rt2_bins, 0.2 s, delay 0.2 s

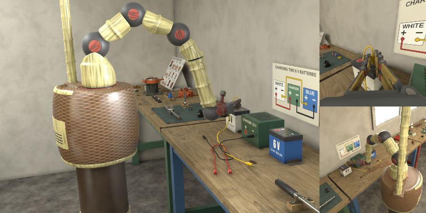R 765 -158 165, 94 35 -4, 35 -94 1, 11. Base. Camera -697 -1695 643, 52 83 -22, 84 -54 -6

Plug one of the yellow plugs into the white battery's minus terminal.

0 128 128 124 128 128 128 255 128 128 128
